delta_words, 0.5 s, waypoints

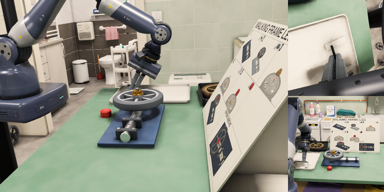R -59 285 1001, -51 86 8, -85 -51 14, 4. Base. Camera 1170, -2 30 95, 100 7 0

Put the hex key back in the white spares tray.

R right 1 down 4 near 1 tipnear 2 ccw 1 close 4 B500500500
